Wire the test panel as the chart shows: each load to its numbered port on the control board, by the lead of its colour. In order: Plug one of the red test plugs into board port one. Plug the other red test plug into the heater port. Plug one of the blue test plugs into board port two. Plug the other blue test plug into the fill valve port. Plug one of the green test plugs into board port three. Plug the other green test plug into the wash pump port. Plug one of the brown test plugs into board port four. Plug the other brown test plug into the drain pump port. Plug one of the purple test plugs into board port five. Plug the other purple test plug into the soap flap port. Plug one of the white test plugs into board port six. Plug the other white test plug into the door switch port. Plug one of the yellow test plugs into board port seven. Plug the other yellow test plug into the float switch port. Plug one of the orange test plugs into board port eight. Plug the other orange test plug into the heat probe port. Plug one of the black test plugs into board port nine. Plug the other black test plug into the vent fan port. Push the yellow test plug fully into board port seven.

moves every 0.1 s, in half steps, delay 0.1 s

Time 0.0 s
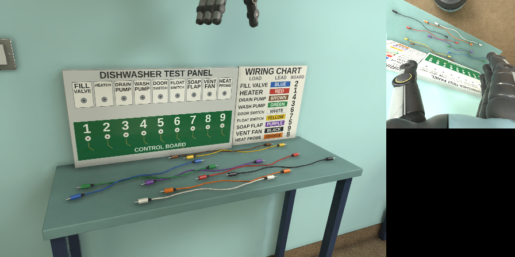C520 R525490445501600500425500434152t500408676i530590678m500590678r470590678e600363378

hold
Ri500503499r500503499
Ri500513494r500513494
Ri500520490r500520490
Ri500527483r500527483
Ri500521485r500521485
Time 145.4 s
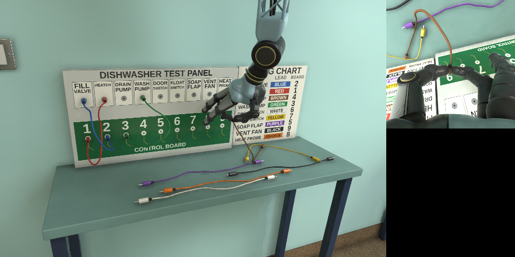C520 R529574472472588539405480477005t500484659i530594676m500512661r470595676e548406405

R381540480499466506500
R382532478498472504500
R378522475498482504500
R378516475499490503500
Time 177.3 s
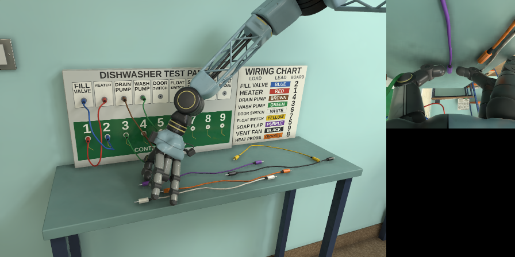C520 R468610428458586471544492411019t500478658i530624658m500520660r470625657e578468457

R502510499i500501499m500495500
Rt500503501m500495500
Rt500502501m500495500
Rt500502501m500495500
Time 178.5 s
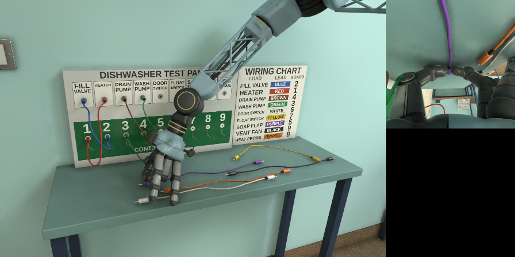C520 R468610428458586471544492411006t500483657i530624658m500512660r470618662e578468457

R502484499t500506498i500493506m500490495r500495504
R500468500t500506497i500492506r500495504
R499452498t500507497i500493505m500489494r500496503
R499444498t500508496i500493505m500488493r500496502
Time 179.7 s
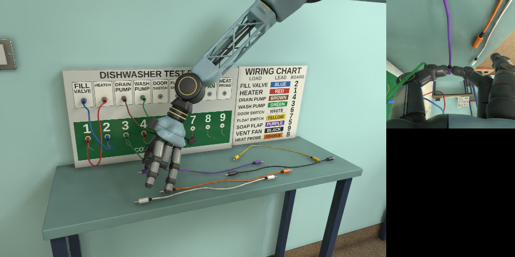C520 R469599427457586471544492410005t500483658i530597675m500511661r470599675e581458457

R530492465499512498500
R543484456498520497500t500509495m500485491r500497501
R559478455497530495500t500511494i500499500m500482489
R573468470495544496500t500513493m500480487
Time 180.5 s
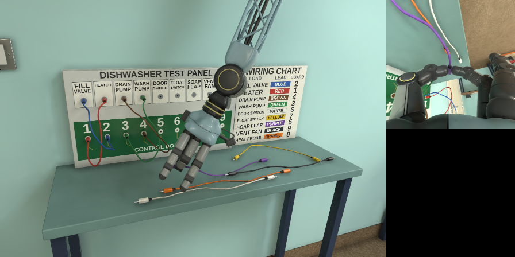C520 R496587421450587493483482403005t500483658i530596676m500511661r470596676e573420439

R584452558489576497500m500475483e529430467
R564464568490570499500t500516490m500475482e524450475
R541476580493562500500e515468483
R513490591496552500500t500517489i500499500m500473481r500499500e498488489
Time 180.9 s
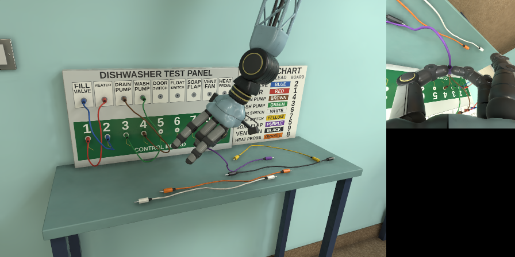C520 R510579436452587512438476426005t500483658i530598675m500511661r470597675e580409434

R490504603499544498500e479506492
R465514602500536500500i500498501m500473480r500498501e460518492
R448518594502530499500e442526487
R433518570502522499500e428528479
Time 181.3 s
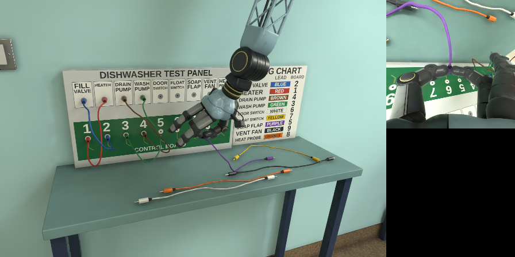C520 R505581457457587524419475447005t500483658i530596676m500511661r470595676e574412433

R419516548502516499500e420528470
R413514527502510499500
R411514509502506499500
R419510499
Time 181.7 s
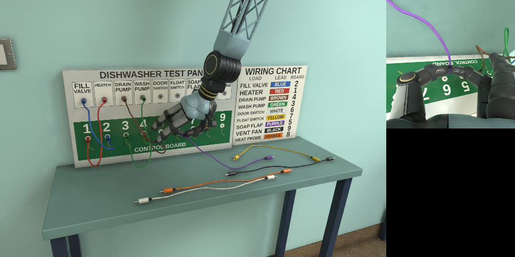C520 R488584465460588527415476454005t500483658i530595676m500511661r470595676e558417427

R436510496
R457506499t500517490i500499500m500474482r500499500
R475504502t500514492i500496501m500479486r500496501
R489504502t500510494i500495502m500484490r500495502
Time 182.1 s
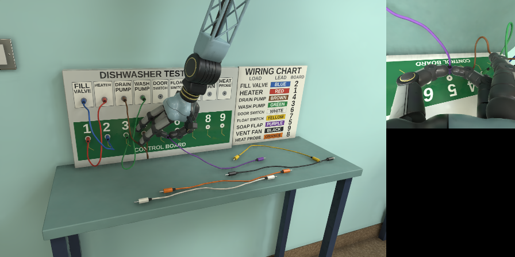C520 R478586464460588528415476454005t500483658i530594677m500511661r470594676e551420422

R496502500t500509495i500498501m500485491r500498501
Ri500501500r500501500
Ri500503499r500503499
hold
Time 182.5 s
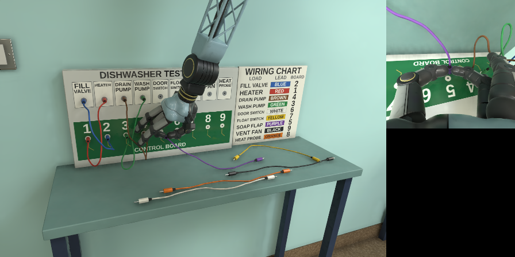C520 R477586464460587528415476454005t500483659i530592677m500511661r470592677e549421422

hold
hold
R500498507501500502500
R500496514
R499496517501502502500t500510494i500501499m500484490r500501500
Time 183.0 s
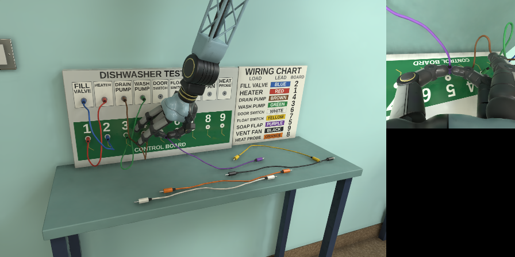C520 R477586466460587528415476454005t500483659i530593677m500511661r470593677e550421423

R496496517503502501500
R494500513503500501500m500485491
R493502511t500509495
R495502510t500510494m500484490
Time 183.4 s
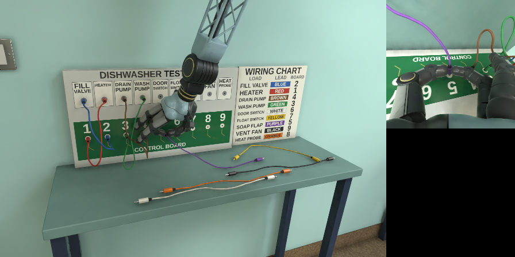C520 R476586469459586530415476454005t500483659i530594676m500511661r470595677e550422423

R495500508t500512493m500481488
R496498505t500510494m500484490r500499500
R493498504t500512493m500481488
R492496505t500514492m500479486
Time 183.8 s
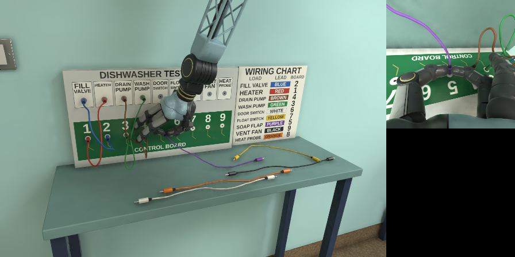C520 R475586470459586530415476454005t500483659i530594676m500511661r470593677e550423423

R491496508t500515491m500476484r500501500
R491496508t500517489m500474482
R492498510t500518488m500472480
hold
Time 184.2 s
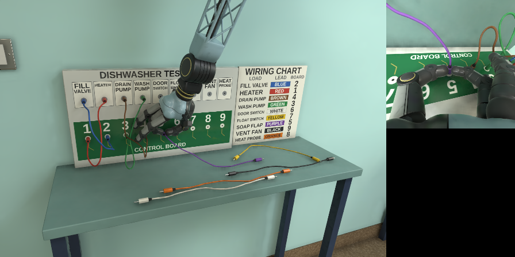C520 R475586471460587529415476454005t500483659i530594676m500511661r470595677e549423423

hold
R493498504t500517489i500503499m500475482r500503498
R495498503t500510494i500513493m500486490r500511494
R496498498501500502500t500501498i500525485m500500497r500524485
R499500491504500502500t500498499i500521487m500505499r500517490
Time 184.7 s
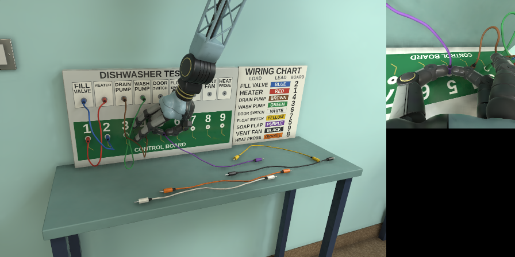C520 R474585471459586530415476454005t500483659i530607670m500512661r470606670e549423423

R503506482i500514490m500506499r500516489
R504510476504500502500t500503498i500509493m500497498r500510492
R504512481504500502500t500511495i500501500m500484492r500502498
R503512489t500516491i500493505m500475486r500494504
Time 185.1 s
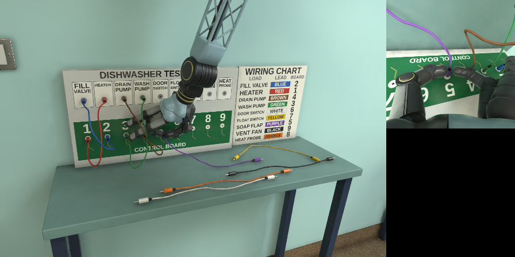C520 R475587467458585532415475453001t500485657i530623659m500509657r470621660e548423422

R501508494503500501500t500515491i500492506m500478486r500492506
R499504498t500512494i500492506m500483490r500492506
R498502501t500510496i500492505m500486493r500492505
R499500506t500496503i500510492m500503504r500511492
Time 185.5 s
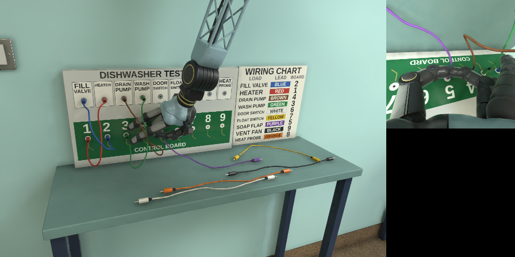C520 R475588466458584533415476453000t500488655i530613666m500505656r470613666e548424422

R496498509m500500504
R495498510m500499503
R497500514
R496500519m500498503
